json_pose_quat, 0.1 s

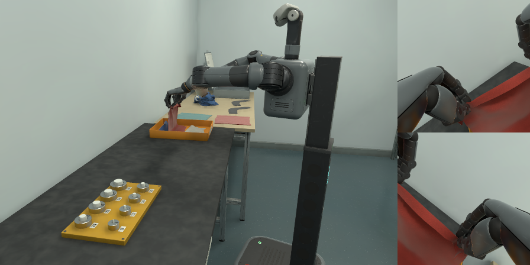R 776 -220 175, 22 17 -96, 88 38 27, 0, tips 16 41 122, 24 53 124, 6 53 124, -13 49 121. L 719 -54 189, 29 0 -96, -93 -25 -28, 0, tips 17 -43 122, 24 -56 124, 6 -54 123, -13 -52 121. Base. Camera -189 1403 523, 43 -86 -28, -89 -45 2
{"right": {"position": [0.776, -0.220, 0.175], "rotation": [0.049, 0.541, 0.829, 0.133], "gripper": 0.000, "thumb": [0.016, 0.041, 0.122], "index": [0.024, 0.053, 0.124], "middle": [0.006, 0.053, 0.124], "ring": [-0.013, 0.049, 0.121]}, "left": {"position": [0.719, -0.054, 0.189], "rotation": [0.089, -0.782, 0.606, -0.114], "gripper": 0.000, "thumb": [0.017, -0.043, 0.122], "index": [0.024, -0.056, 0.124], "middle": [0.006, -0.054, 0.123], "ring": [-0.013, -0.052, 0.121]}, "base": [0.000, 0.000, 0.000]}

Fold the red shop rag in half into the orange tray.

{"right": {"position": [0.791, -0.215, 0.160], "rotation": [0.055, 0.540, 0.828, 0.139], "thumb": [0.020, 0.062, 0.113], "index": [0.023, 0.040, 0.119], "middle": [0.006, 0.048, 0.120]}, "left": {"position": [0.733, -0.049, 0.172], "rotation": [0.095, -0.781, 0.606, -0.119], "thumb": [0.020, -0.062, 0.113], "index": [0.023, -0.043, 0.119], "middle": [0.006, -0.050, 0.121]}}
